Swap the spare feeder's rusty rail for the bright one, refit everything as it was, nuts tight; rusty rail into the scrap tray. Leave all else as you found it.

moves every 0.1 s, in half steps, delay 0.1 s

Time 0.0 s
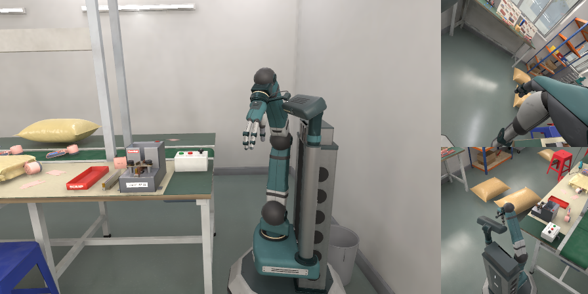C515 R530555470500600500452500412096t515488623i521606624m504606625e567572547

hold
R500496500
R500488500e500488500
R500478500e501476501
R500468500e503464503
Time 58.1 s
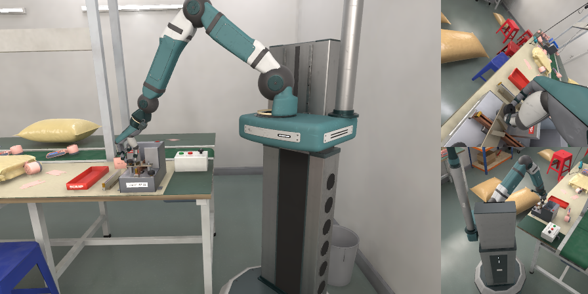C515 R410577500510599510401509506008t514531624i515564625m507544563e483449486

R496480490500498500500t503511497i502488497
R492486477500496500500
R485502465500492500500t502512497
R482520456500490503500
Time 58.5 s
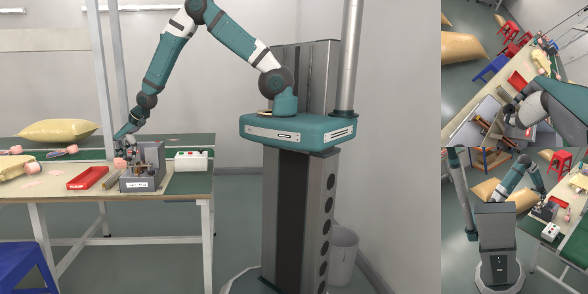C515 R409573497509599510400509504010t515530625i515564626m507545563e485447484

R487540467500494506500
R494554486500498506500
R500550497t502513496i502486496
R501536499500500503500
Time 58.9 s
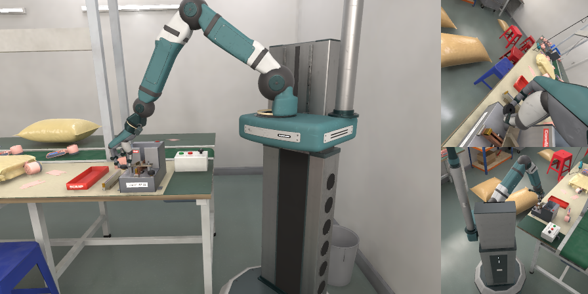C515 R407581491506599510400506500010t515530625i515564626m507545563e480453482

R501520499
hold
hold
Rt501510498i502489497
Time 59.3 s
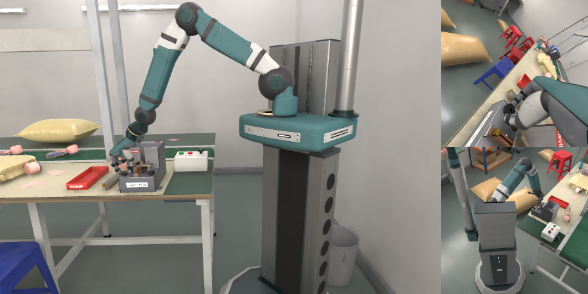C515 R407586491505599511400505500009t515530624i515564626m507545563e477456483

Rt500504499i500495499
Rt500499500i500501500
Rt500498500i500503500
Rt500496500i500505500
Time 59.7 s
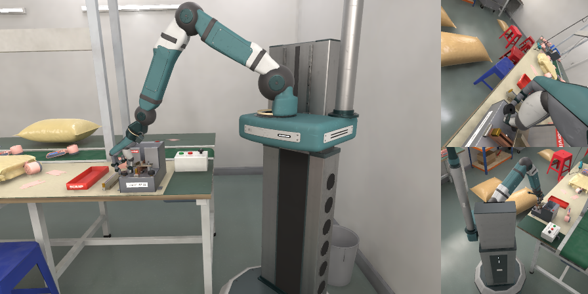C515 R407586491505599511400505500011t515529625i515565626m507545563e477456483

Rt500493500i500507500m500499504
Ri500505500m500499506
Rt500497500i500502500m500500506
Rm499500506
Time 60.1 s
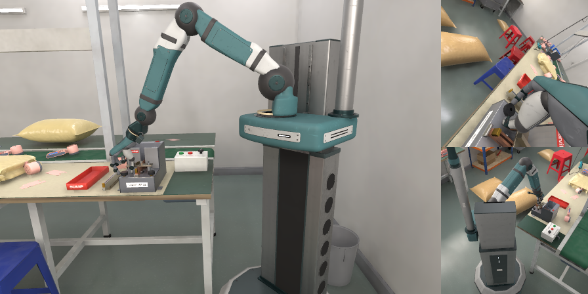C515 R407586491505599511400505500020t515523625i515572626m507544566e477456483

Rm499500505
Rm500499504
R500494500m500500502
R500488500m500500502
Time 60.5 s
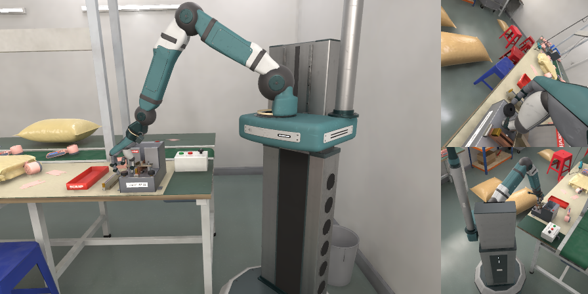C515 R407586491505599511400505500021t515522625i515572626m506544573e477456483

R500468500
R501448501
R521448513503498503500
R545460529507498504500
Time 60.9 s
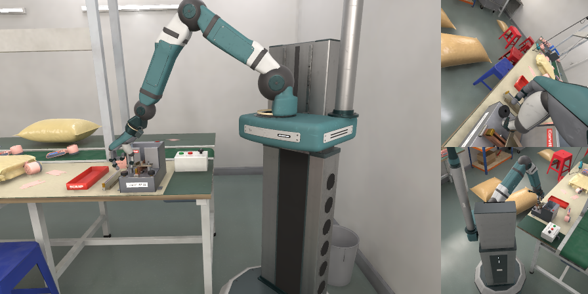C515 R407579491505599511400505500021t515522625i515572626m506544574e481452482

R558482539508500506500
R556504537508500506500
R538524524507500504500
R515532513
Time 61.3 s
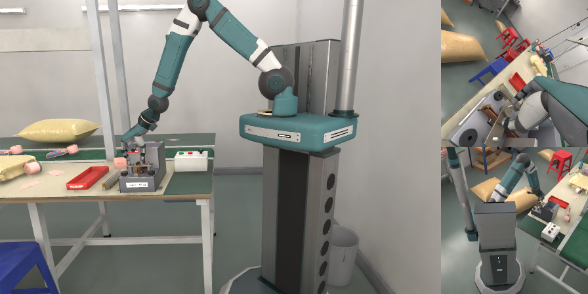C515 R417575498500599516400500499021t515522625i515572626m506544574e487445485

R504524504
R501510501
hold
Rt501502500i500495499
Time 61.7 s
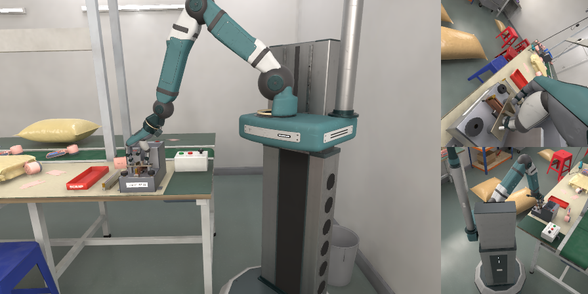C515 R419579499499598518400499499018t515525624i515571626m506544574e485447486

Rt500507500i500490500
Rt501508498i501490498m500500498
Rt501515496i502486496m500500497
Rt502516495i503484494m500500497
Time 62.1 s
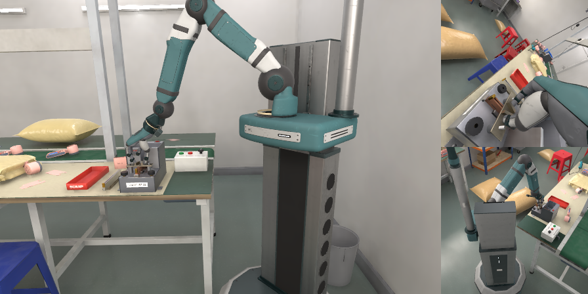C515 R419579499499598518400499499011t515528624i515566626m506544574e485447486

Rm500500497
Rt502516495i502484495m500500497
Rm500500497
Rm500500497
hold
R500498500m500500497
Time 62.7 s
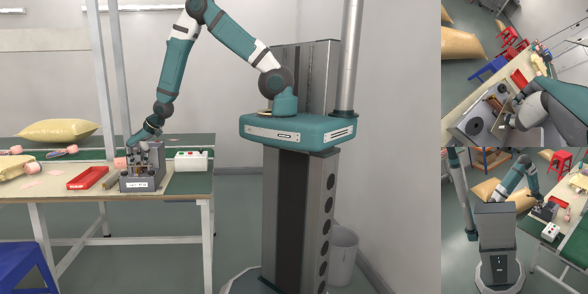C515 R419579500499598518400500499009t515530624i515564625m506544568e485447486

R500494500
R500486500t501511497i502488497m500500497
R500480500t500506499i501494499m500500497
R500478500t500505499m500501498
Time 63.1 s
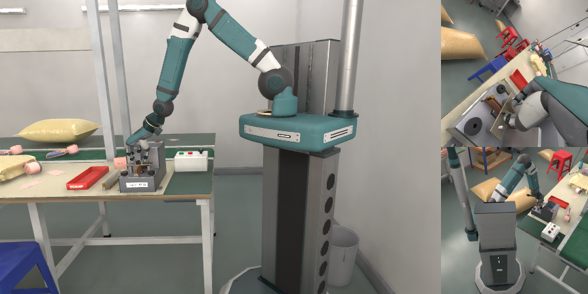C515 R419577500500598518400500499009t515530624i515565625m506544565e486446486

R500476500t500506499i501492498
R500476500t501509498i502490497
R503478500t501511497i502489497
R517478500t501513496i502487496
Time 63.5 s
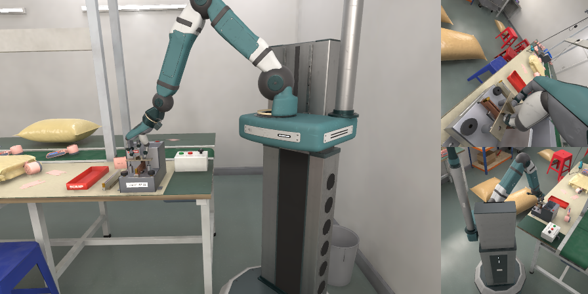C515 R419573499500598518400500499010t515529624i516565625m506545563e489443485

R540480500500502500500t502515496i502486496
R571488500500504500500t502516495i502484495
R595500502500506500500
R605506503499508499500t501517495i502483495
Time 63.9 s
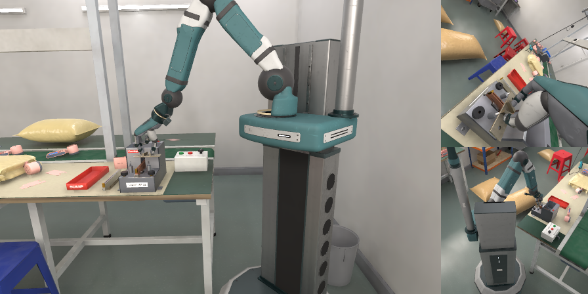C515 R431569499500598518400499501009t515530624i515564625m506545563e495438485

R606510502499508499500
R593532503500508497500
R574560503500506494500
R542586503
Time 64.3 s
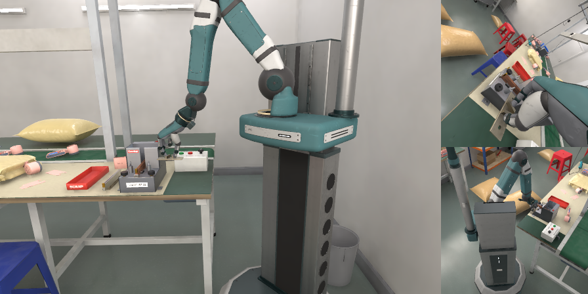C515 R452575500501599517400500507009t515530624i515565625m506545563e500435486

R516600502501502501500
R504592501
R503576500
R500556500
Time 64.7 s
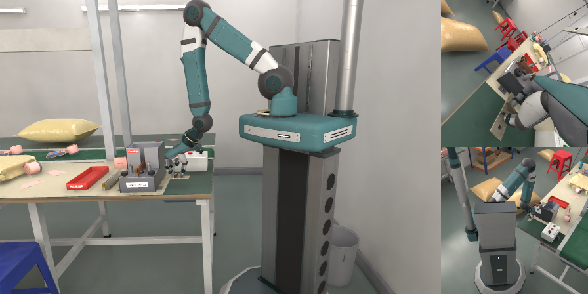C515 R455594500502598517400500508009t515530624i515565625m506545563e483452492

R500540500t501514496i502485495
R500522500t500506499i501494499
Rt500499500i500501500
Rt500498500i500503500
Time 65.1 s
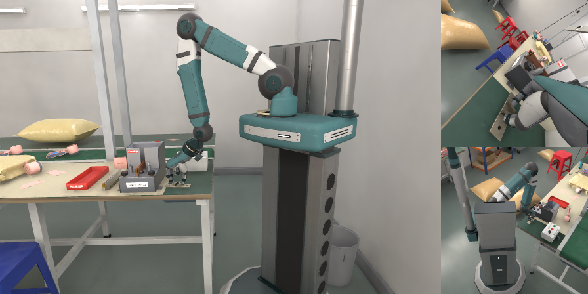C515 R455602500502598517400500508010t515529624i515565625m506545563e476461495

R500502500500500500500t500496500i500505500
Rt500494500i500506500m500500502
Rt500493500i500507500m500500506
Rt500494500i500506500
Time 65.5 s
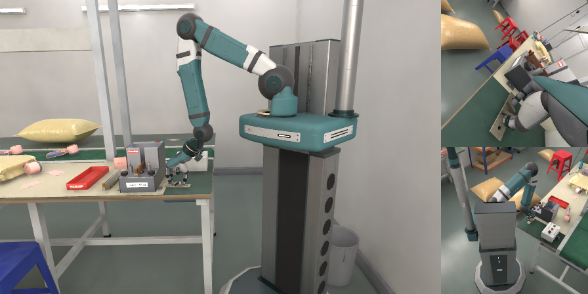C515 R455602500501598517400500508017t515525624i515569625m506545564e476461495

R500500500t500495500m500500506
R500484500m500499505
R500464500t500502500i501500500m500499505
R500448500t501511499i501492499m500499501
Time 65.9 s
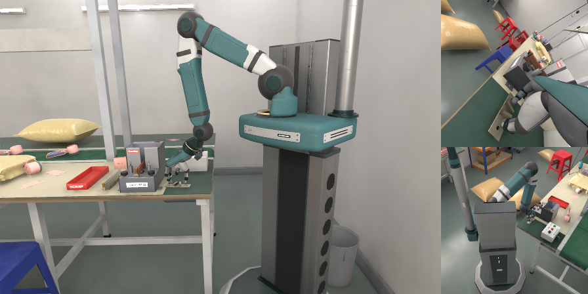C515 R455599500502598517400500508024t515520624i515574625m506544572e477460494

R500440500t501502500i500499500m500500502
R500440500t501504500i500496500m500500501
R501448499t500496501i499502501
R500468500
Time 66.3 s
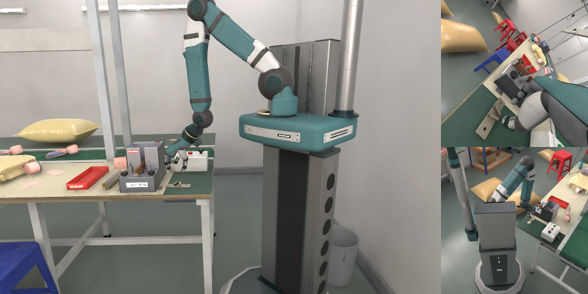C515 R456587500501598517400500508017t516525624i516570625m506543574e486448491

hold
hold
hold
hold
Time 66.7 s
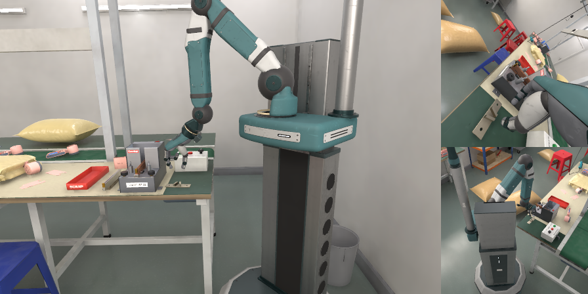C515 R456584500501598517400500508020t515522625i515572626m506543574e490444490

Ri500501500
Rt500494501i501508501m499500506
Rt500482501i501516501m498510530
R500498500t500475500i503525500m497538547
Rt500475498i503523498m498560541
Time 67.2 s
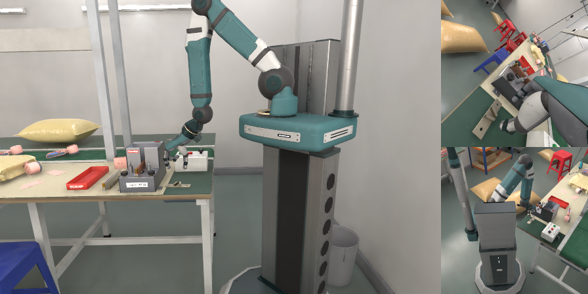C515 R456584500501598517400500508038t515512626i516583627m505546593e490444490

Rt500483498i505514498m499553521
Rt500489498i504509498m501525504
Ri502505499m501511500
Rt500497499
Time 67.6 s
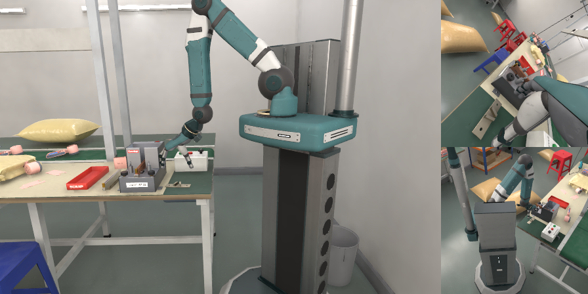C515 R456584500501598517400500508096t515489624i521604625m504602625e490444490

Rm500504500
R500490500t500509501i500488501m500489500
R499466501499500496500t500516501
R493446501497500494500t500515501i500487500m500489500
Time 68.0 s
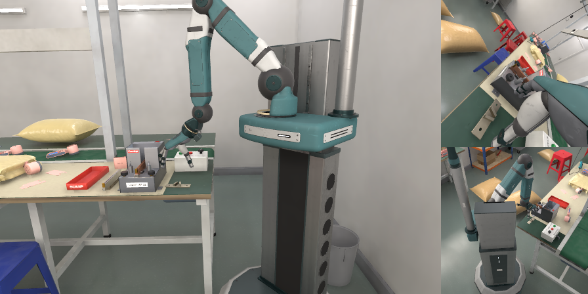C515 R455583500502598517400501508091t515493624i521598626m504600626e491443490

R482438501500498500500t500512500i500489500m500489500
R465446504503496506500t500513500i500488500m500488500
R445466507504494507500t500514500i500488500m500488500
R432486508503494506500t500512500i500488500m500488500
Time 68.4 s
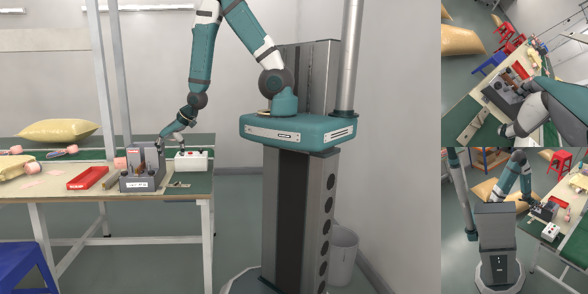C515 R450571501501598518400499506059t515510624i521583625m504586626e502434486

R426496508503494503500t500510500i500488500m500488500
R428500507503494503500t500509500i500488500m500487500
R429500508503496503500t500508500i500495500m500494500
R429502508501496504500t500503500i500496500m500494500
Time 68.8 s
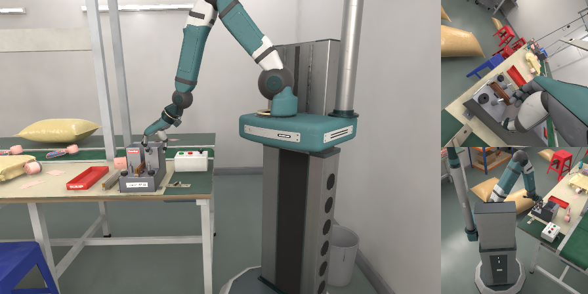C515 R434570503498598520400497502032t515523625i521569625m504571626e498437486

R431508507501496504500t500503500
R443514505503496503500t500506499i500494499m500496499
R463524505t500502500i500499500m500499500
R482532504
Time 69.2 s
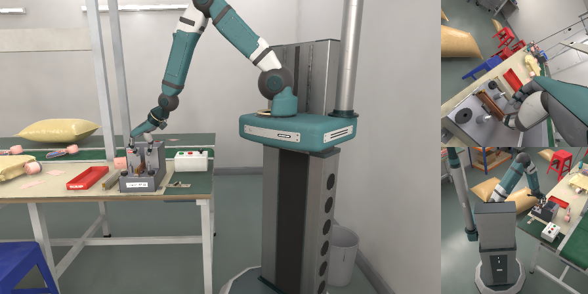C515 R421572504496598522400496499022t515528624i521565625m504566625e491442487

R493536504
R500534503
R501530501
R500524500500500503500
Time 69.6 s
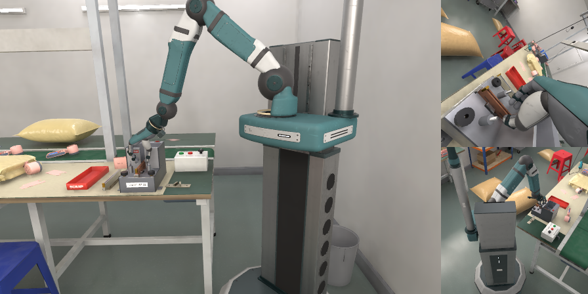C515 R419580505495598522400495499023t515528624i521566625m504567626e486448488

R501524499
R500520500
R500512500
hold
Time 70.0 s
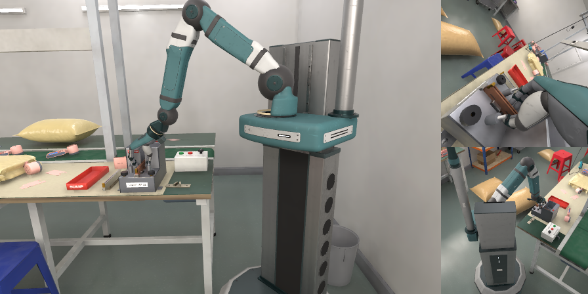C515 R419584505495597522400495499023t515528624i521566625m504567626e482452489

hold
Rt500505500i500495500m500494500
hold
Rt500505500i500494500m500494500
Rt500505500i500494500m500494499
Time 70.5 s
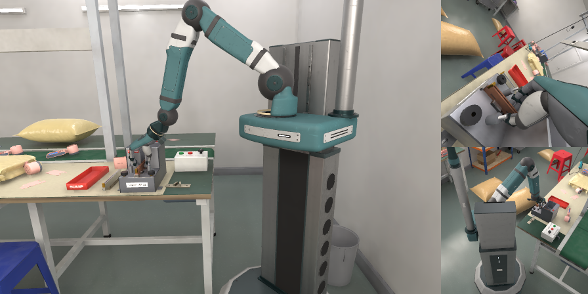C515 R419584505494597522400494499015t515532625i521562626m504562626e482452489

Rt500505500i500494500m500494500
Rt500505500i500494500m500494500
Rt500505500i500499500m500500499
Rt501512495i499491496m500495497
